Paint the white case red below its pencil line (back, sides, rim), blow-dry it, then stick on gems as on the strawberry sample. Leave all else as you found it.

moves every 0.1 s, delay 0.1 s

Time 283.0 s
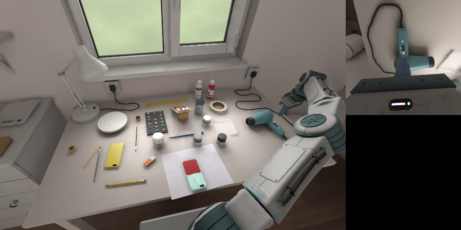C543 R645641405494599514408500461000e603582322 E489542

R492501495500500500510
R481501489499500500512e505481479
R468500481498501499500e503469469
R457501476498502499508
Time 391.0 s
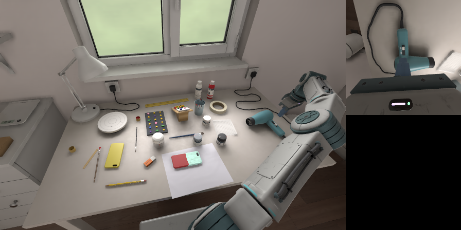C543 R646642405494599514408500460000e601580323 E489542

hold
hold
hold
hold
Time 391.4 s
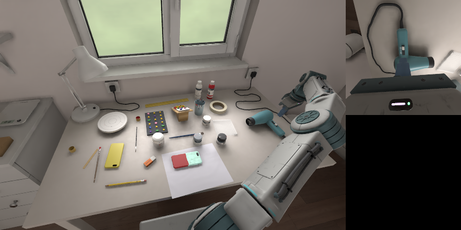C543 R646641405494599514408500460000e601580323 E489542

R492500503500503500510
R483500506500505500500
R469499510500508500500
R459499514500512500507e489478497
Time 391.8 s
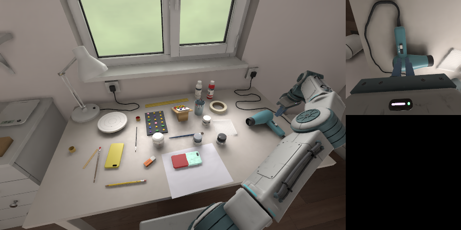C543 R642642406494599514407500463010e600578323 E489542

R453498516500513500500
R452499516500513500508
R452499515500514500500
R452499516500514500507
